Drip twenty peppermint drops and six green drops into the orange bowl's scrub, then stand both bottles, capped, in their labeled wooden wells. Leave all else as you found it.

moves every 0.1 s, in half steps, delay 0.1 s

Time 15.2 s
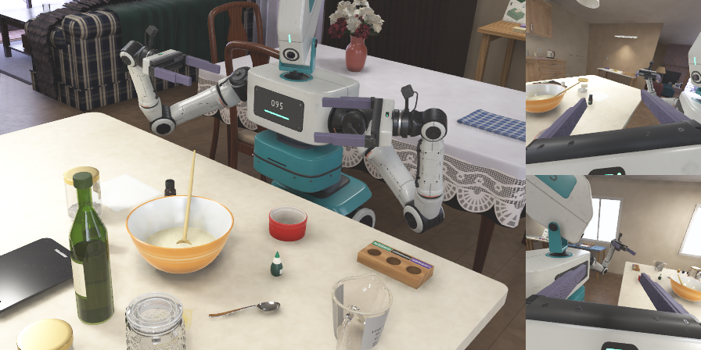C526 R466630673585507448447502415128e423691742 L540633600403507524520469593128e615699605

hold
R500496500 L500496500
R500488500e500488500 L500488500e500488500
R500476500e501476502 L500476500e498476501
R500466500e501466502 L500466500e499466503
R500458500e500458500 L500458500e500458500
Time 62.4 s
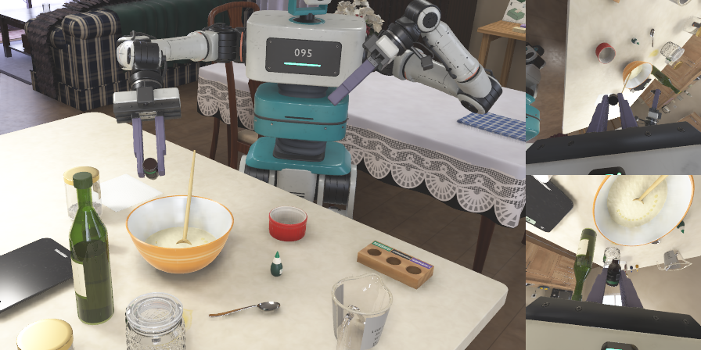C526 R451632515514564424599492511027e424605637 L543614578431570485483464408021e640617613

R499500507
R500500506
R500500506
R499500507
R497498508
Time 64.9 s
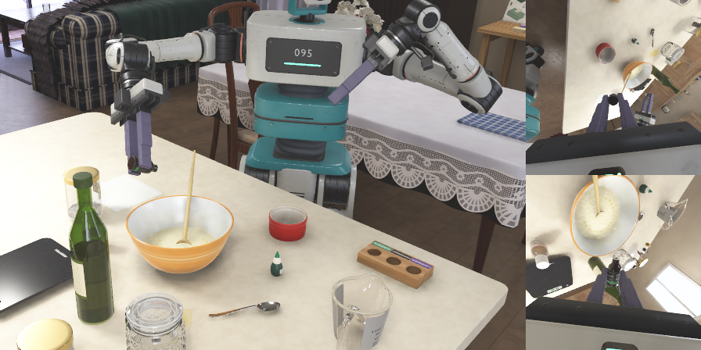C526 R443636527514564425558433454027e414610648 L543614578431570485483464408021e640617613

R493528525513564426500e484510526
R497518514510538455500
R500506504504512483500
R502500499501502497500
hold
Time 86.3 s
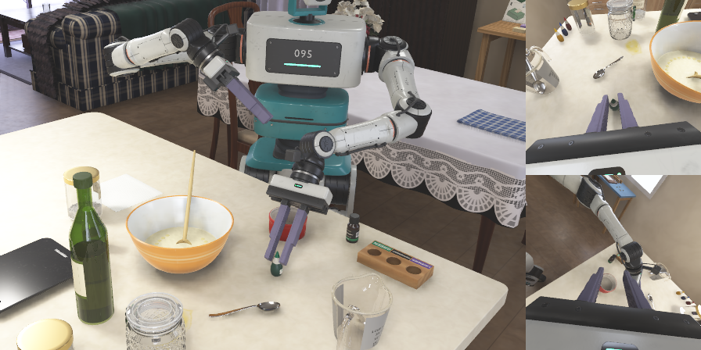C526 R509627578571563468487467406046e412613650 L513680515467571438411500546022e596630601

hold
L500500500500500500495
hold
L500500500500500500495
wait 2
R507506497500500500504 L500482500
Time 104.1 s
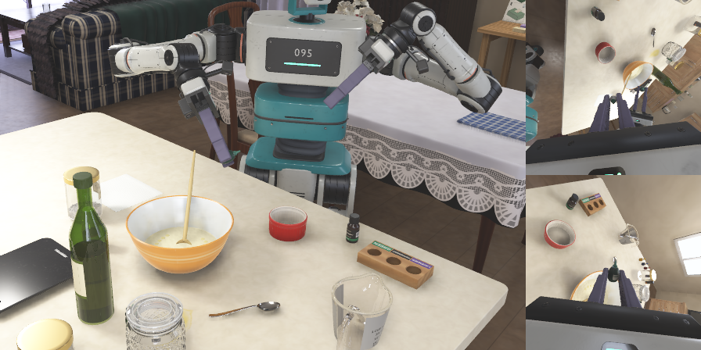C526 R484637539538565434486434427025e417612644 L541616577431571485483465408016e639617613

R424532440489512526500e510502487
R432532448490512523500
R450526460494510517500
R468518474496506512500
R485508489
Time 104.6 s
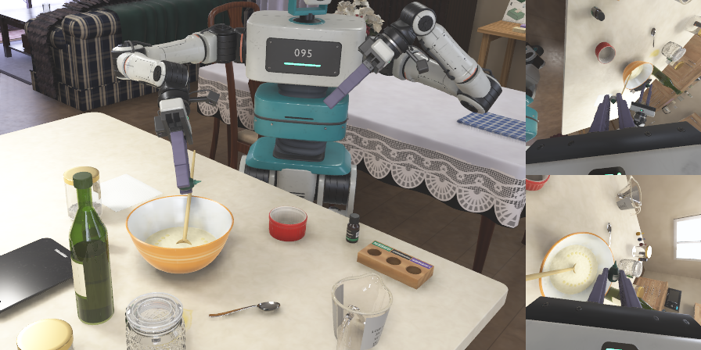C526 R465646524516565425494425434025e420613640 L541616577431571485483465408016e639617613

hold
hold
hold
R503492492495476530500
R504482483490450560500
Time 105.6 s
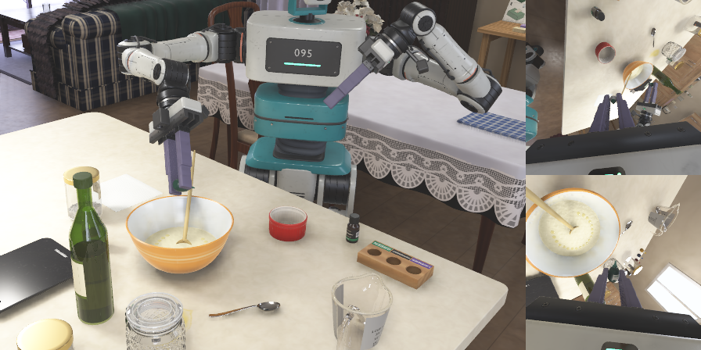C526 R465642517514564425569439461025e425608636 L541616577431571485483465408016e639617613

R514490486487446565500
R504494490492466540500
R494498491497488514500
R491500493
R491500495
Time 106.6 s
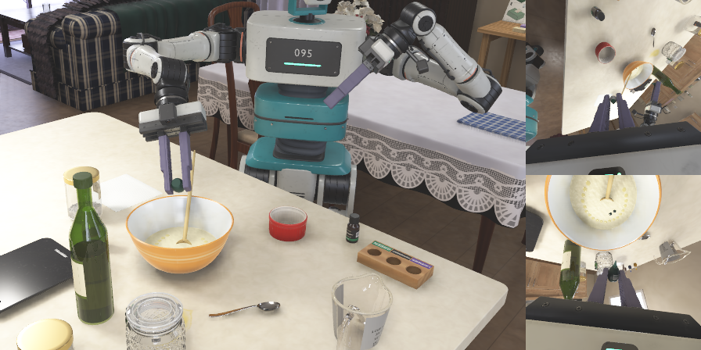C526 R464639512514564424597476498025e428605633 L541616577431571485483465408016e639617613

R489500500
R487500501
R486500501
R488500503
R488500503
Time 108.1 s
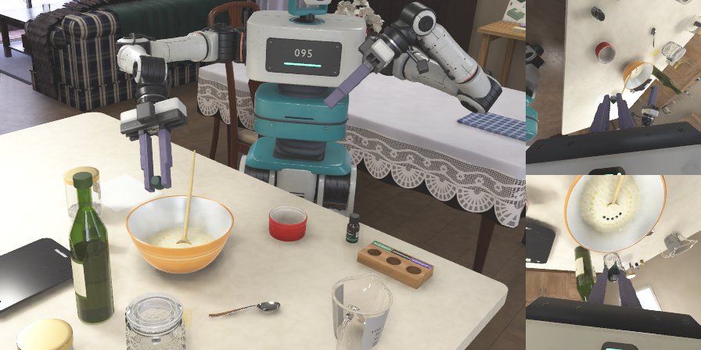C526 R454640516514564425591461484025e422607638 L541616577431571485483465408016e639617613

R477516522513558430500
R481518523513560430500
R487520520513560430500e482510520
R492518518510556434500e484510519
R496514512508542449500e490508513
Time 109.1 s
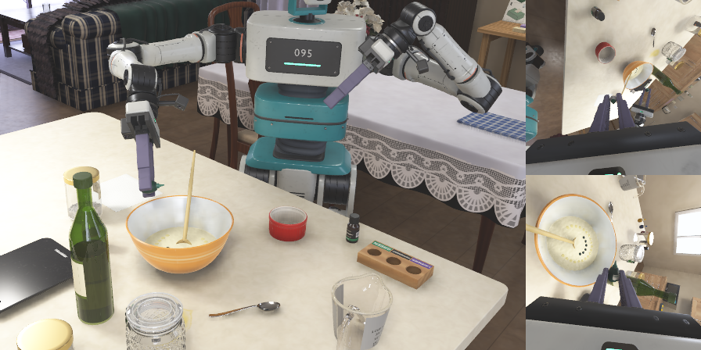C526 R448647524514564425494425435025e415612645 L541616577431571485483465408016e639617613

hold
R516494509500498496500
R537486522503496490500
R557478535505492485500
R576472545507490480500
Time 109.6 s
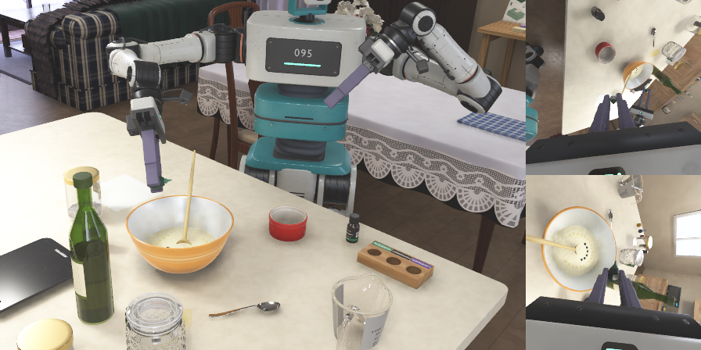C526 R453644527519564426492426434025e415612646 L541616577431571485483465408016e639617613

R585470550509488479500
R588472553511488478500
R591476554512488476500
R591480556512486476500
R592488558515486477500
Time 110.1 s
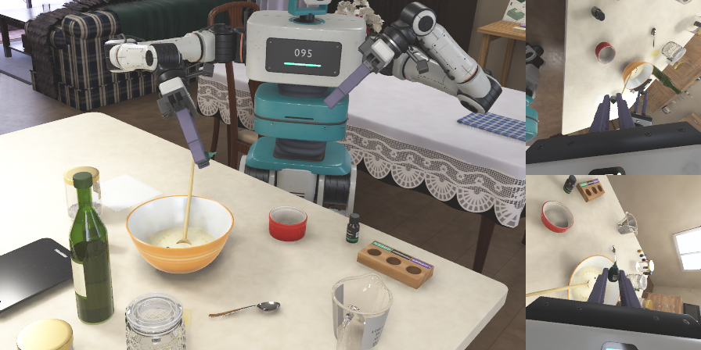C526 R477637541539565435485434426025e413611649 L541616577431571485483465408016e639617613

R592492558515488479500e503496497
R592496558516486481500
R592500558519486482500 L498502501
R590508559520488481500 L486512497
R589512557519488484500 L474528493
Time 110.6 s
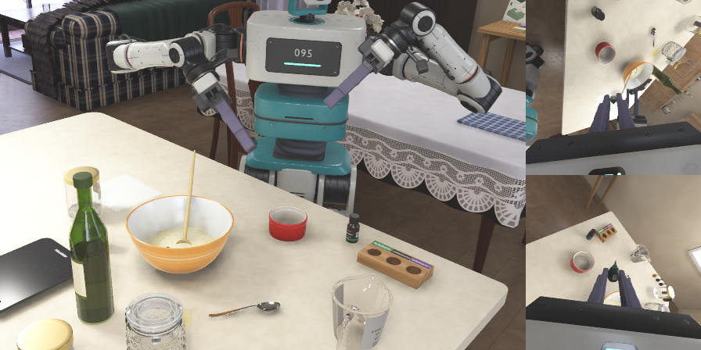C526 R502636558558564451483450415025e415611647 L541616577431571485483464408016e639617613

R584514555517488484500 L462542491
R576514549518488486500 L456546492
R557512540515490490500 L460538492
R538506526510494494500 L470528495
R518502512 L486514497
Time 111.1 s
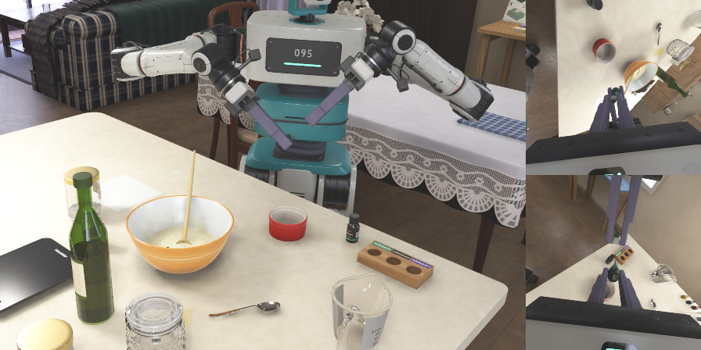C526 R522639571570563467487466407025e419614641 L531627575431571485483465408016e634621610

R506502504
hold
L500500500
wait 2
L493510499
L486520497
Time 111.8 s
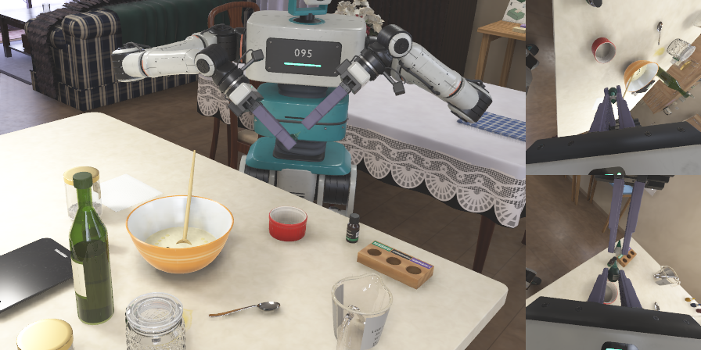C526 R523639572571563468487468406025e420614641 L529628575431571485483464408016e633622610

L485522495
L485518495
L486514497
L487512499496504500500
L493508499469530493500
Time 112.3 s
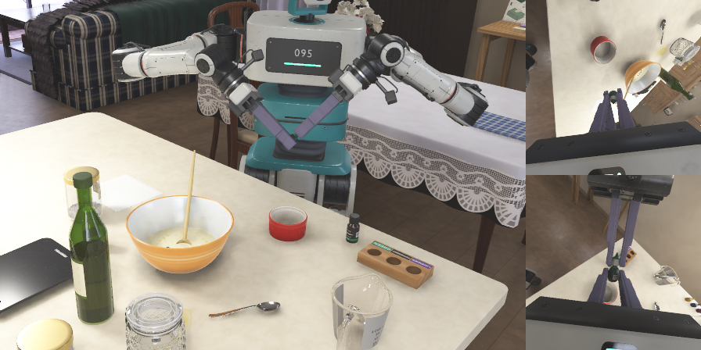C526 R523639572571563468487467406025e420614641 L525633574431571485483464408016e631624609

L497502499441560487500
L499500498429572485500
L500500500428574486500
L498502501428574486500
L498502501428574486500
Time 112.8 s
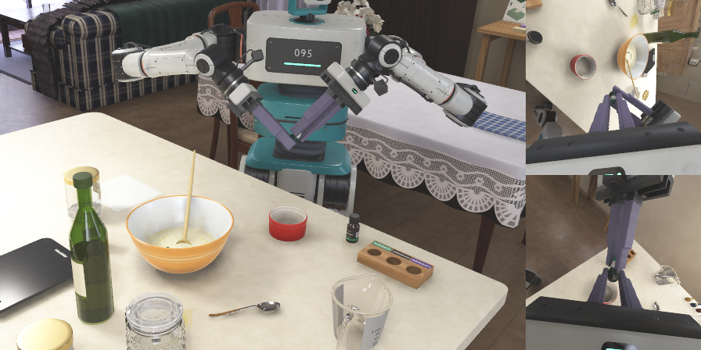C526 R523639572571563468487468406025e420614641 L525634573431571485437431465016e630625608

L498500501428574486500
R500498500499500498500 L498500501427574484500
L498500501427574484500
L498502501428574486500
L500502500428576486500
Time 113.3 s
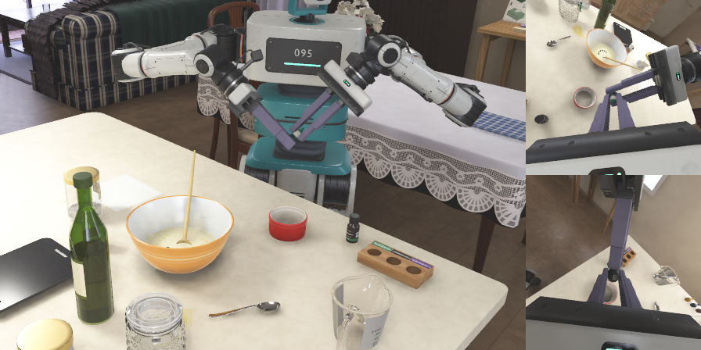C526 R523639572571563468487467406025e419614641 L524633574431571485436451559016e630625608

L500502500427576484500
L500502500427574484500
R500498500 L498502501427574484500
L500502500428574486500
L500502500429574485500
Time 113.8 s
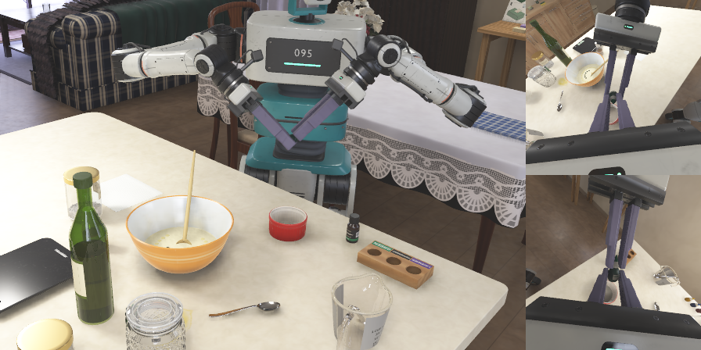C526 R523640572571563468487467406025e419614641 L524633574431571485496517598016e630625608

L501502502427574484500
L500502500427574484500
L500504500427574484500
L500504500427574484500
L500502500427574484500
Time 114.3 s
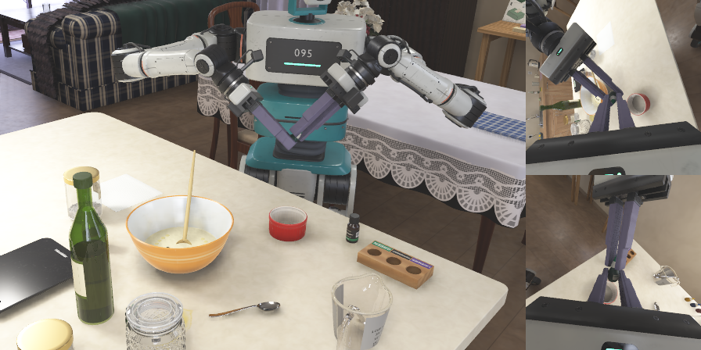C526 R523640572571563468487467406025e419614641 L524634574431570485558567545016e630625608

L500502500429574483500
L500502500429574483500
L500502500428574486500
L500502500428574486500
L499502498432568486510
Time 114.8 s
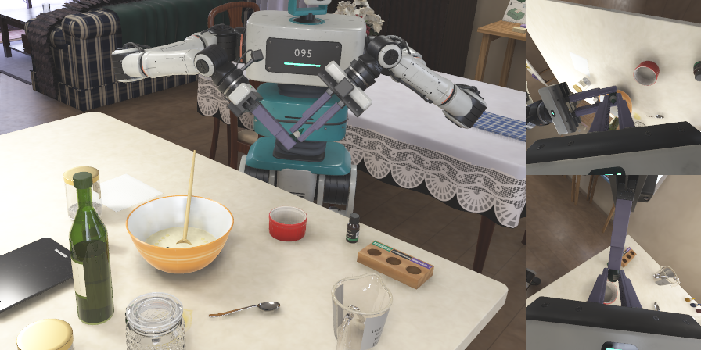C526 R523639572571563468487467406025e419614641 L524634574430570485567556450016e630625609

L499502498458542491500
L500502500485514495500
L500500500497502499500
L500498500505494502500
L500500500531468507500
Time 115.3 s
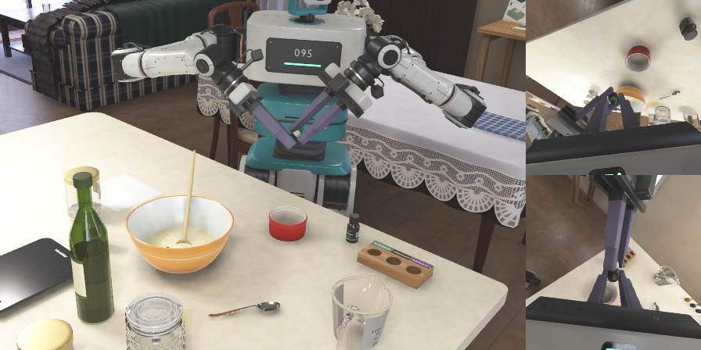C526 R523639572571563468487467406025e419614641 L524634574431571485553536423026e630626608

L500500500558442511500
L500500500570430513500
L500498500571428515500
L500498500571428515500
L500500500571426515500
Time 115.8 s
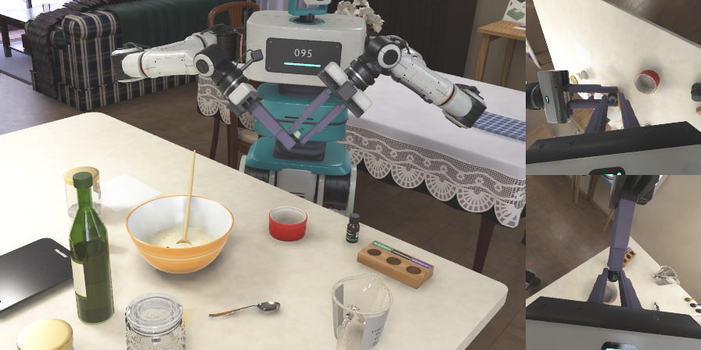C526 R523639572571563468487467406025e419614641 L524634574431571485572569492026e630625608

L500500500572426514500
L500500500572428514500
L500500500571428515500
L500500500571428515500
L500500500571426515500
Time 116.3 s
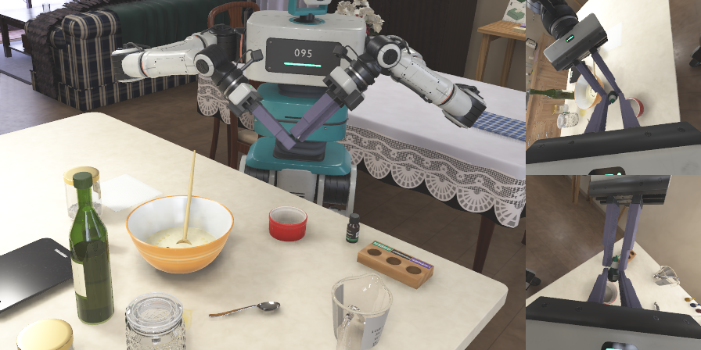C526 R523639572571563468487467406025e419614641 L524634574431571485536551578026e630625608

L500500500571426515500
L500498500571428515500
L500498500571428517500
L500500500571426515500
L500500500572426514500
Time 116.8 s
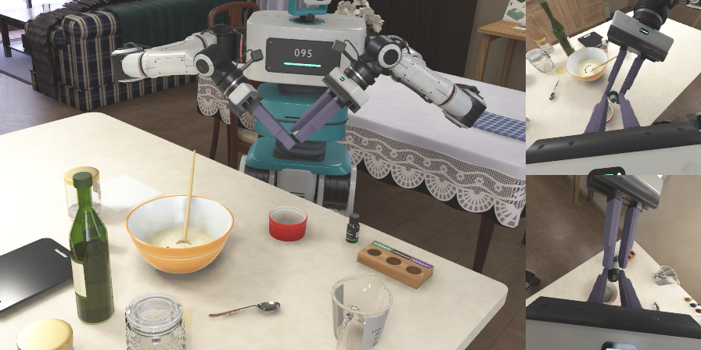C526 R523639572571563468487467406025e419614641 L524634574431571485468488594026e630625608

L500500500571428515500
L500500500571428515500
L500500500571428515500
L500500500566432515500
L500500500542458509500
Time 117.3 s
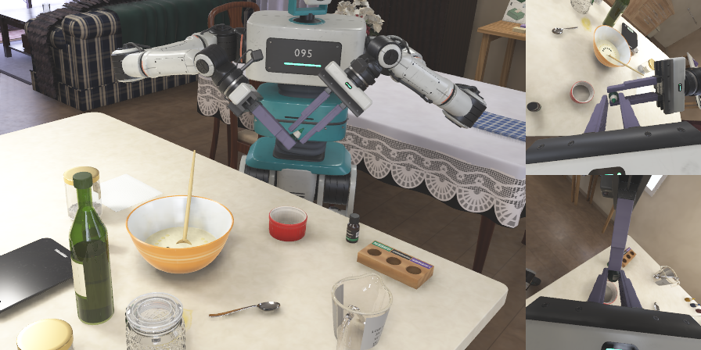C526 R523639572571563468487467406025e419614641 L524634574431571485428435527026e630625608

L500500500514486503500
hold
L500500500499500498493
hold
hold
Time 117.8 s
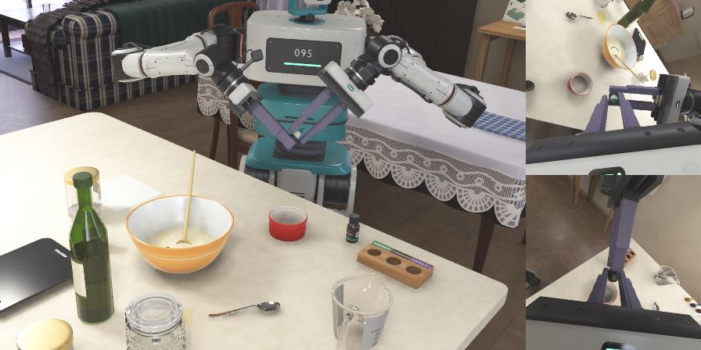C526 R523639572571563468487467406025e419614641 L524634574431571485428432509025e630625608

L500500500500500500493
hold
hold
L500500500496504500494
L500500500473528496494
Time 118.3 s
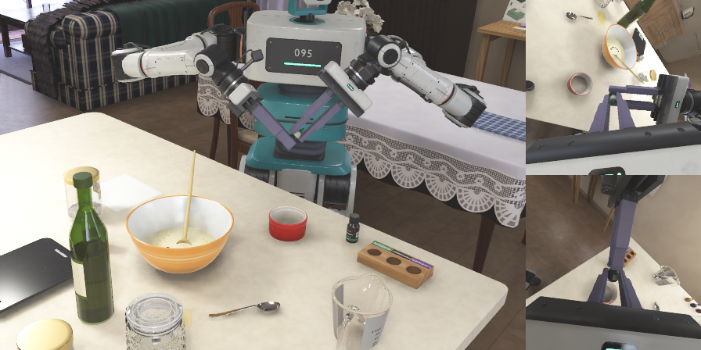C526 R523639572571563468487467406025e419614641 L524634574431571485428432510016e630625608

L500500500449552490500
L500500500439562488500
L500500500437564487500
L500500500437564487500
L500502500437564487500
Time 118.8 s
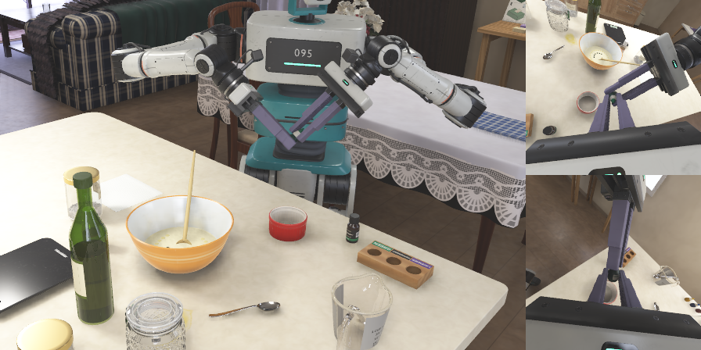C526 R523639572571563468487467406025e419614641 L524634574431570485444460572016e630625608

L500502500437564487500
L500500500437566487500
L500500500437566487500
L500500500437564487500
L500500500437564487500
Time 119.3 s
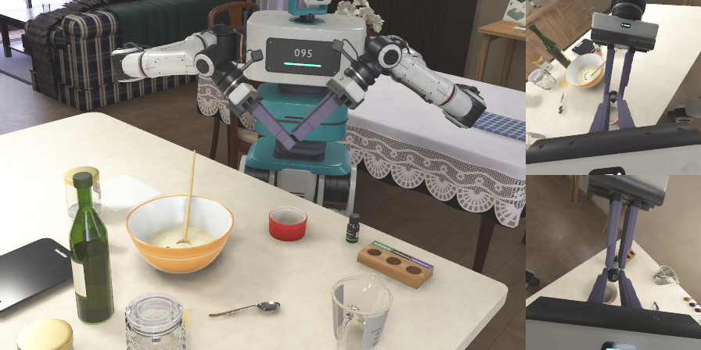C526 R523639572571562467486467407025e419614641 L524634574431570485498519598016e630625608

L500500500441562487500
R502500499503498501500 L501498502462540491504
R500500500 L503498501
hold
L501498502500500500504
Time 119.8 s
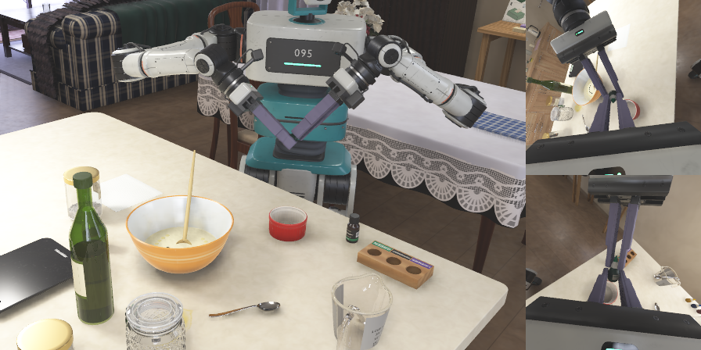C526 R523639572571563469487468406025e420614641 L525634574431571485533549581015e630625608

hold
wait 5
R499502498500500500522
hold
hold
hold
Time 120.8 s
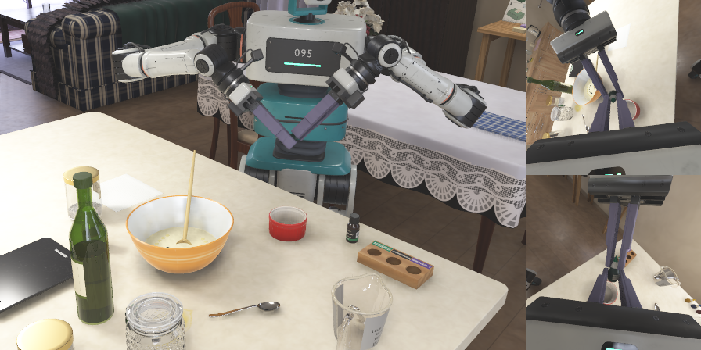C526 R523639572571563469488468406026e420614641 L525634574431571485533549580015e630625608

hold
hold
R493494505 L507504495504492499500
R482484509 L517510489508480499500
R467470515e477484524 L534518482512466497500
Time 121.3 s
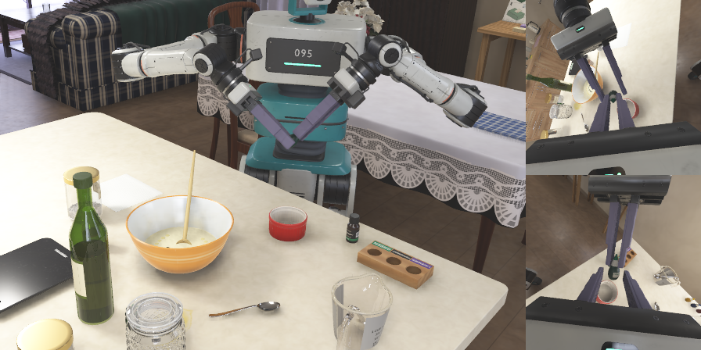C526 R522638572571563469487468406047e419614641 L526634573432571483530547583015e631625609

R451456522 L548526474518448497500
R437450525502510499514 L558530468522436496500
R426456525507526497500 L562532467525432497500
R422468520512542497500 L565530468523432497500
R423482513516556496500 L565532468523430499500
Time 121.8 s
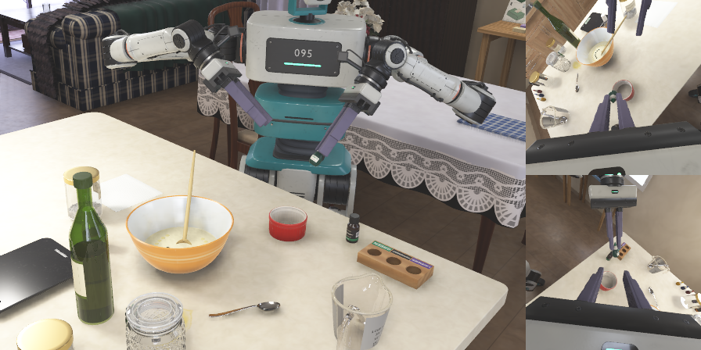C526 R505627578567563461474471408048e411610652 L540642565448578465481530594015e637624612

R425492513517564493500 L565532470522428502500
R425494513518566491500 L565532470522428502500
R425494513518566491500 L566532471521430504500
R425494511515566490500 L564532472519428505500
R427494512514564488500 L562532473519430505500
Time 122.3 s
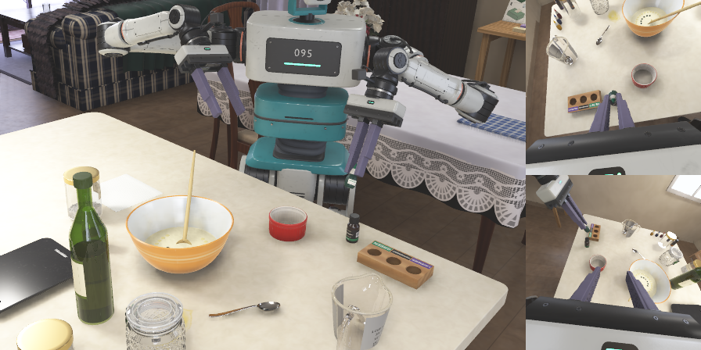C526 R484624582540567438423487437061e404605668 L559650557474586455424510565015e639624613

R432494514513560489500e497484519 L557528475517434506500
R444496511509550490500e499484513 L548524481513446506500
R462496509506536493500 L534516489508462503500
R478498504505520496500 L519510494505478502500
L507504497
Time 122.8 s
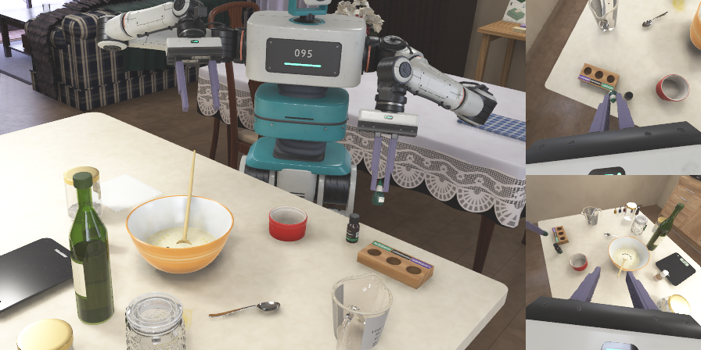C526 R470623585516570431403500477061e402602673 L571657552491590458402500521015e638625613

R498500501
L500500500500500500500
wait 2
L496506484510500498500
L492514469520500496500
L489522457527500493500
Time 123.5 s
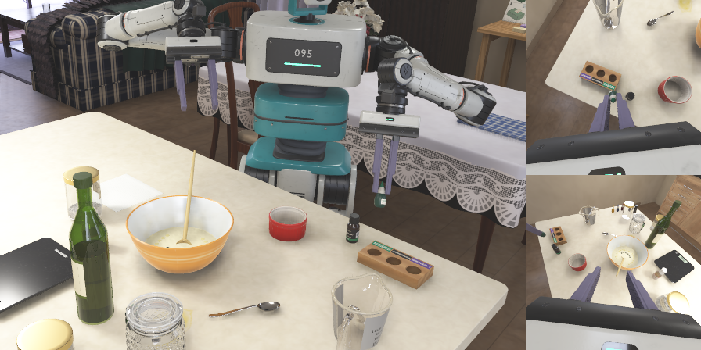C526 R469623585515571431402500479061e402602673 L572658551492592461402500519015e636625612

L490526448531500492500
L491524450530500494500
L491522456524500495500
L493520462521500494500
L495522465519500494500
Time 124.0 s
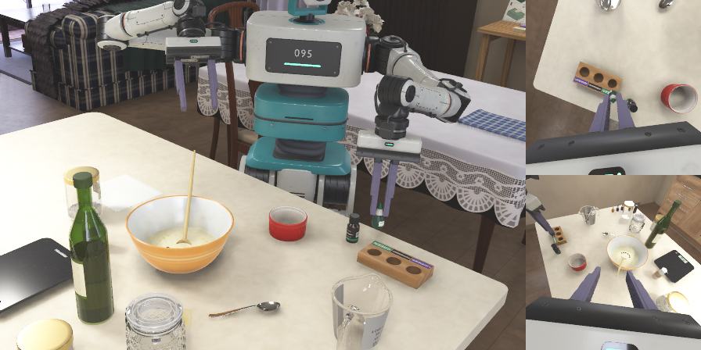C526 R469623585515571431402500479061e402602673 L569664538497599489402499519015e615619602

L496532474514500497500
L497538482507500497500
L501536491
L500528496
L500516500500500500500
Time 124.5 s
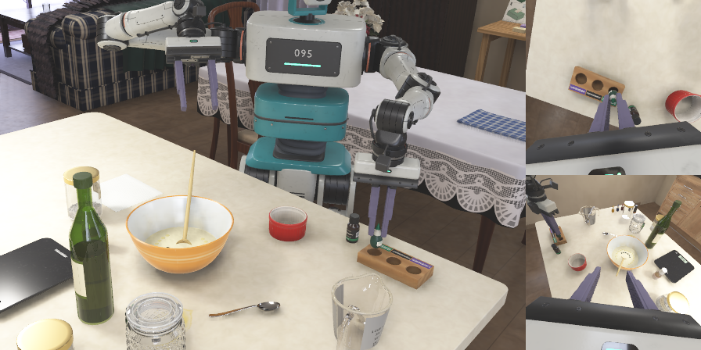C526 R469623585515571431402500479061e402602673 L568673532500600502402500519015e598616599

hold
hold
hold
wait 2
L499506498
L501510497
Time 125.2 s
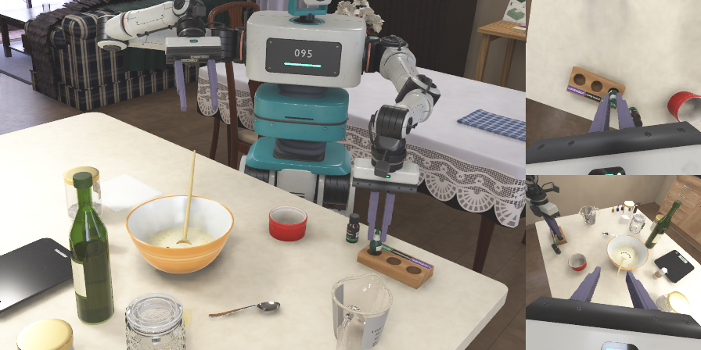C526 R469623585515571431402500478061e402602673 L568675532500600502402500519015e598617599

L500512500
L501510502
L502510499
L500510500
L498510501
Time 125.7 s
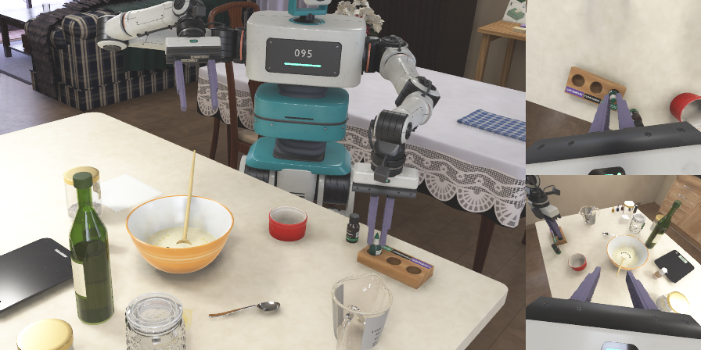C526 R469623585515571431402500478061e402602673 L568678532500600502402500519015e598618599

L500508500
L500506500
L500502500
hold
hold
L500500500500500500514
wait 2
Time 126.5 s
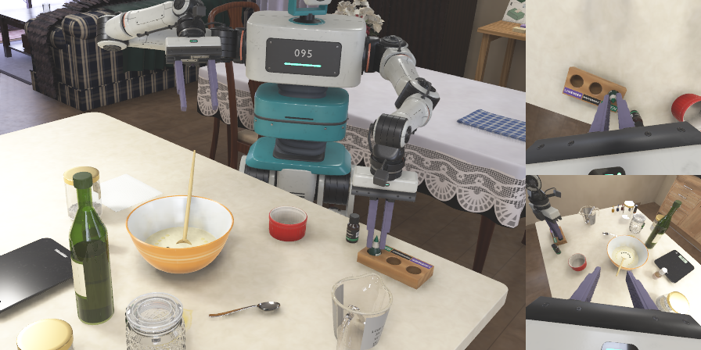C526 R469623585515571431402500478061e402602673 L568680532500600502402500519015e598619600

hold
hold
hold
L500494500
L500478500
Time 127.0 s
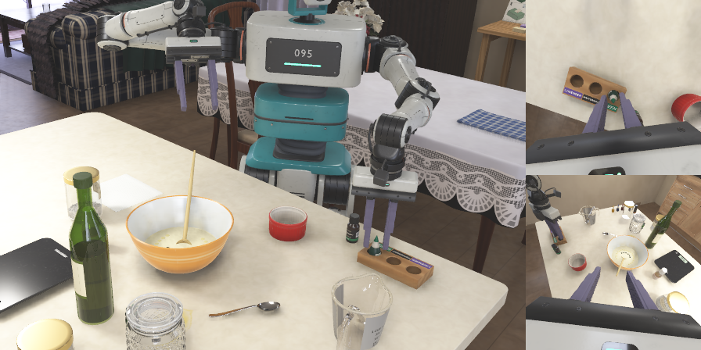C526 R469623585515571431402500478061e402602673 L568680532500600502402500519029e598619600

L498456501498500501515
L497432508492502501500
L498426516484502504500
L497448525479502506500
L495470530474502506500
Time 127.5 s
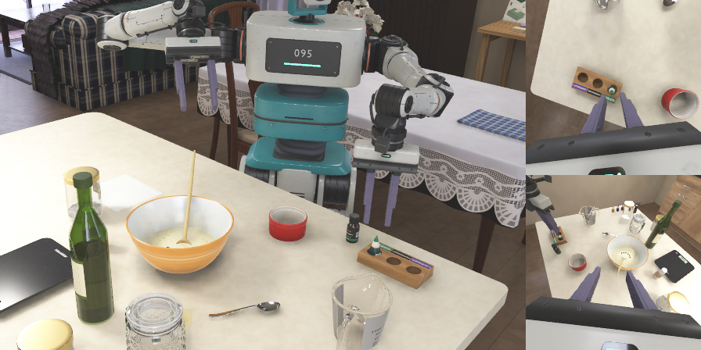C526 R469623585515571431402500478061e402602673 L568664535498600493402500520043e606616600

L493480531474502506500
R500500500500502500500 L492480533473504507500
L491488542467504509500
L490498551463504510500
L488504556460506512500
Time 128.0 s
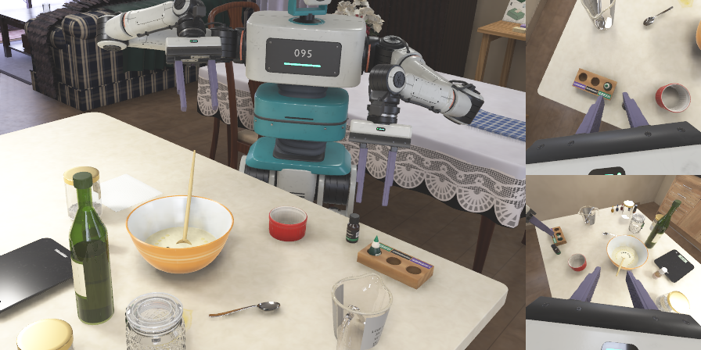C526 R469623585515571431402500479061e402602673 L565660545492593463403501523044e628623607

L485518560458506513500
L485530560460506512500
L487530548470506510500
L489520532479506506500
L495510515
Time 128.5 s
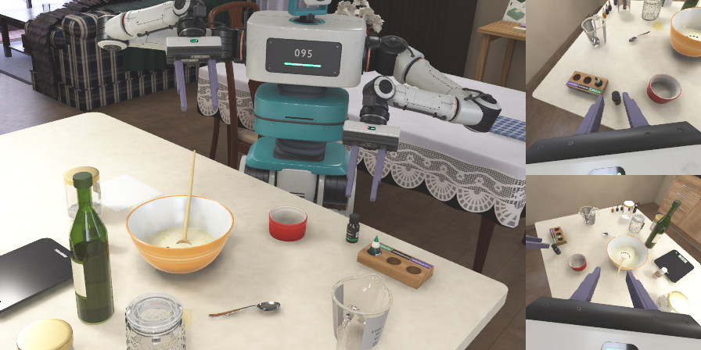C526 R469623585515571431402500479061e402602673 L562665559481573434404500528044e645633620

L498504505498500501500
hold
L500500500
hold
hold
